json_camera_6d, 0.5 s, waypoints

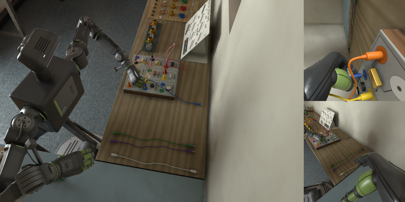R -292 210 911, -19 13 97, 94 -27 22, 96, tips 15 -12 123, 21 106 124, 4 106 125, -13 107 122, -28 104 102. L -49 -100 1521, 74 43 52, 0 -77 63, 2, tips 15 -35 125, 16 -59 126, 7 -44 66, -10 -42 59, -22 -41 53. Base. Camera 1247, 2 -59 -81
{"right": {"position": [-0.292, 0.210, 0.911], "rotation": [-0.293, -0.953, 0.069, 0.938, -0.273, 0.216], "gripper": 0.096, "thumb": [0.015, -0.012, 0.123], "index": [0.021, 0.106, 0.124], "middle": [0.004, 0.106, 0.125], "ring": [-0.013, 0.107, 0.122], "little": [-0.028, 0.104, 0.102]}, "left": {"position": [-0.049, -0.100, 1.521], "rotation": [-0.677, 0.469, 0.568, -0.003, -0.773, 0.635], "gripper": 0.002, "thumb": [0.015, -0.035, 0.125], "index": [0.016, -0.059, 0.126], "middle": [0.007, -0.044, 0.066], "ring": [-0.010, -0.042, 0.059], "little": [-0.022, -0.041, 0.053]}, "base": [0.000, 0.000, 0.000]}

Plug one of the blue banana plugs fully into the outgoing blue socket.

{"right": {"position": [-0.291, 0.210, 0.911], "rotation": [-0.293, -0.954, 0.068, 0.938, -0.273, 0.216], "gripper": 0.096, "thumb": [0.015, -0.012, 0.123], "index": [0.021, 0.106, 0.124], "middle": [0.004, 0.106, 0.125], "ring": [-0.013, 0.107, 0.122], "little": [-0.028, 0.104, 0.102]}, "left": {"position": [-0.050, -0.097, 1.522], "rotation": [-0.678, 0.468, 0.567, -0.003, -0.773, 0.635], "gripper": 0.000, "thumb": [0.016, -0.044, 0.121], "index": [0.018, -0.049, 0.123], "middle": [0.007, -0.044, 0.065], "ring": [-0.010, -0.042, 0.058], "little": [-0.021, -0.041, 0.052]}, "base": [0.000, 0.001, 0.000]}
